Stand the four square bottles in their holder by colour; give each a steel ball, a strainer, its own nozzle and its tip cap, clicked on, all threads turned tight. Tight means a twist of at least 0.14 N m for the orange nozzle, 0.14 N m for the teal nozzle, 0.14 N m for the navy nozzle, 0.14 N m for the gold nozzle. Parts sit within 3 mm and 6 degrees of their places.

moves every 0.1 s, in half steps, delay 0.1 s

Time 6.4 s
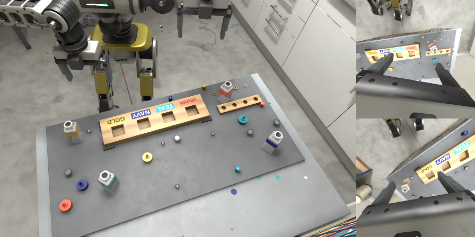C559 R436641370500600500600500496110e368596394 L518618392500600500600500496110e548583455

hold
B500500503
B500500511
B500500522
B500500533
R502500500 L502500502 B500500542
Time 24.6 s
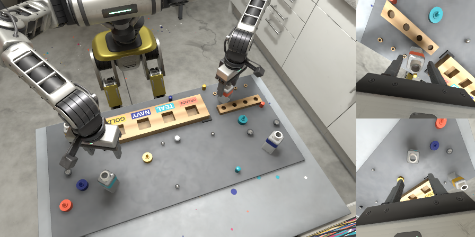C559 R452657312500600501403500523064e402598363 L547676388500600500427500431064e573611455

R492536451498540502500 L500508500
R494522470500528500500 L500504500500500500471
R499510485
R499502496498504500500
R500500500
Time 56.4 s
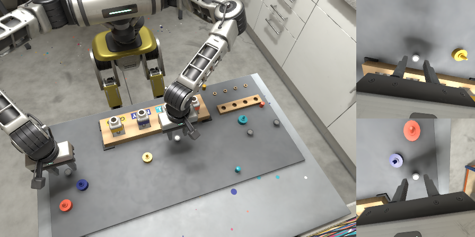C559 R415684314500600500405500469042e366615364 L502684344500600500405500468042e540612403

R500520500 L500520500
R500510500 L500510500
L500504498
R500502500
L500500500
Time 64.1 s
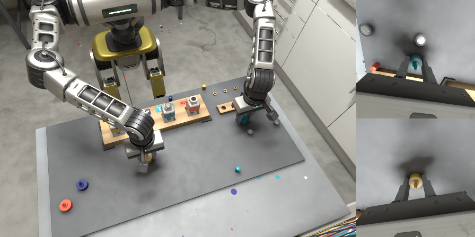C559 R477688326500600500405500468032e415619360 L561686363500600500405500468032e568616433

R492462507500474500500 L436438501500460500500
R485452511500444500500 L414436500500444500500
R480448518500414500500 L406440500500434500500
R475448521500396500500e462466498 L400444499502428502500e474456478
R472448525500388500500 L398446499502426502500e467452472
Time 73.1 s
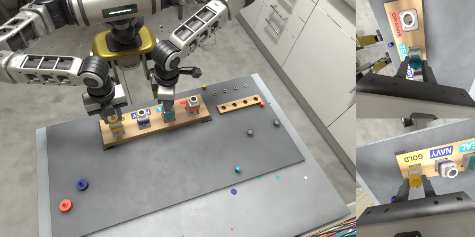C559 R451665349500600500598500522032e380613360 L494665363500600500481500402032e544596413

R500500500500616500500 L500502500500616500500
R500500500500620500500 L500502500500620500500
R500500500500622500500 L500502500500622500500
R500500498500622500500e501484504 L500500500500622500500
R500500498500620500500 L500502500500620500500
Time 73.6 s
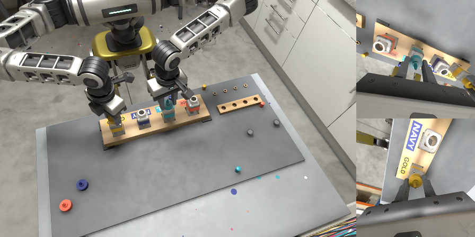C559 R451665349500600501564501423032e380610361 L494665363500600500404500473032e547602412

R500500498498620500500 L502502500500620500500e505514497
R500500500498622500500 L502502500500622500500
R500500500498622502500 L500502500498622500500
R500500498500620502500 L500500498498620498500
R500500498500620500500e503482505 L500500498500620498500
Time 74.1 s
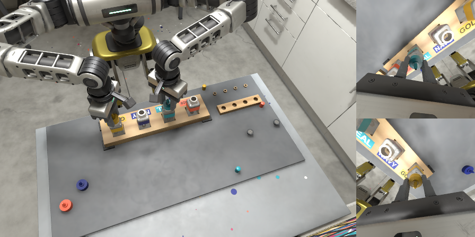C559 R451665349500600500469500405032e380607361 L494665364500600500426500567032e548605411

R500500498498622500500 L500502498500620500500
R500500500498622502500 L500502498498622500500
R500500500500620502500 L500500498498622500500e502506500
R500500500500620500500 L500500498498620500500
R498500500500622500500e505478507 L500500498500620500500
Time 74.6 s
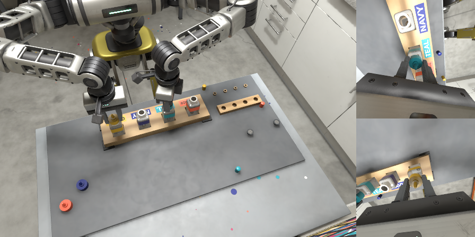C559 R451665349500600500400500497032e381602363 L494665363500600500538500593032e548610410

R498500500500622502500 L500502500500622500500
R498500500502620502500 L500502500500622502500
R500502500502620502500 L500502500500620502500
R500500500500622502500e508476510 L500502500500620500500
R500500500500614500500 L498502500500614500500
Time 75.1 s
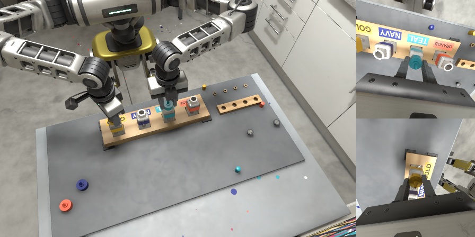C559 R451665349500600500454500589032e382596365 L494665363500600500600500507032e549614410

R498500500500570500500 L498502500500572500500
R500500500500526500500 L500500500500526500500
R500500500
hold
R500500500500492500510 L500500500500492500510e502494502
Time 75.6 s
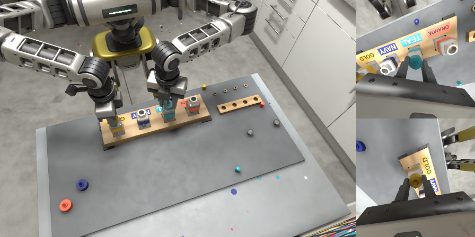C559 R451665349500600500484500599032e382595366 L494665363500600500597500475032e549615410

R500500500500450500500 L500500500500452500500e500488502
R500500500500406500500 L500500500500408500500
R500500500500386500500 L500500500500386500500
R500500500500382500500 L500502500500382500500
R500500500500382500500e497516495 L500500500500380500500e499486504
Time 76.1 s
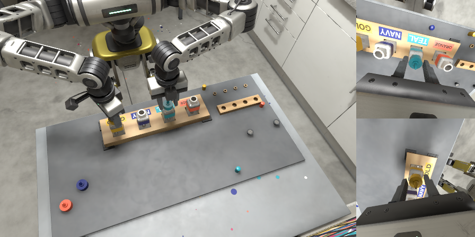C559 R451665349500600500419500558042e381599364 L494665363500600500586500550042e549612410

R500500500500382500500 L498500500500380500500
R500500500500382500500 L500500500500382500500
R500500500500382500500 L500500500500382500500
R500500500500382500500e497514495 L500500500498382500500e499482504
R500500500500382500500 L500500500498382500500
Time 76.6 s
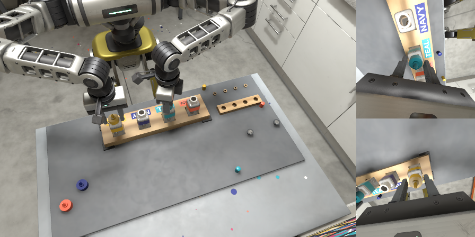C559 R451665349500600500411500455042e381604362 L494665363500600500494500600042e548609411

R500500500500380500500 L500498500500380500500
R500502500500380500500 L500500500500380502500
R500502500500382498500e497510497 L500500500500382500500e495482503
R500500500500382498500 L500500500500382500500
R498500500500382500500 L500500500500382500500
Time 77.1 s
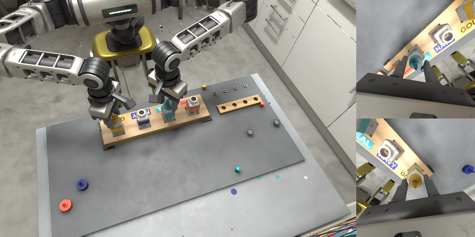C559 R451665349500600500500500400042e380607361 L494665363500600500408500540042e547604411

R500500500500382500500 L500500500500382500500
R500500500500382500500 L500500500500382500500e493478505
R500500500500380500500 L500500500500382500500
R500500500500380500500e500508498 L500500500500380500500
R500500500500382500500 L500500500500380500500
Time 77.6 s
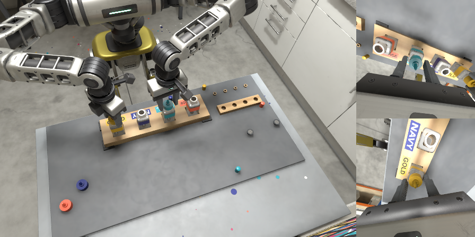C559 R451665349500600500584500445042e380611360 L494665363500600500416500446042e546600412

R500500500500382500500 L500500500500382500500
R500500500500388500500 L500500500500388500500
R500500500500420500500 L500500500500420500500
R500500500500458500482 L500500500500458500482
R500500500500484500500e498494502 L500500500500484500500
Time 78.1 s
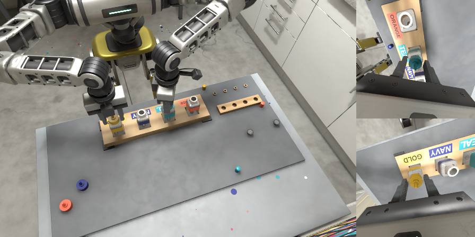C559 R451665349500600500594500534032e380614360 L494665363500600500494500400034e544596413

hold
hold
R500500500500508500500 L500500500500508500500
R500500500500550500490 L500500500500550500500e500504498
R500502500500594500500 L500500500500594500490
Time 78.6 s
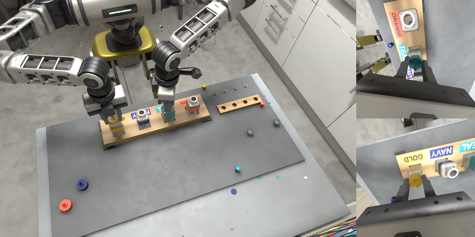C559 R451665349500600500598500521032e380613360 L494665363500600500481500402032e544596413

R500502500500616500500 L500500500500616500500
R500500500500620500500 L500500500500620500500
R500500500500620500500e499484504 L500500500500620500500
R500500500500620500500 L500500500500620500500
R500500500500622500500 L500500500500622500500
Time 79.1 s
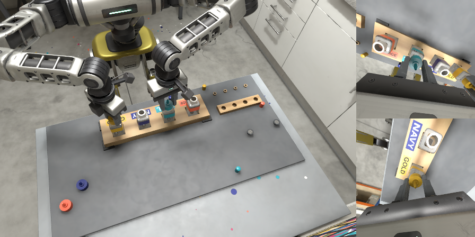C559 R451665349500600500572500431032e380611361 L494665363500600500408500462032e546601412

R500500498500622500500 L500500500500622500500e503514497
R500500498498622500500 L500500500500620500500
R500500498498620502500e501482504 L500500500500620500500
R500500500498620502500 L500502500500622500500
R500500500500622500500 L500502500500622500500
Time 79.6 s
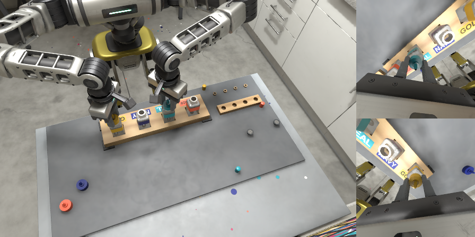C559 R451665349500600500469500405032e380607361 L494665363500600500425499566032e548606411

R500500500500622500500 L500502500498620500500
R500502498500620502500e505480505 L500500498498620500500e502508498
R500502498500620502500 L502500498500622500500
R498500500500622502500 L500500498500622500500
R498500500500622502500 L500500498498620500500
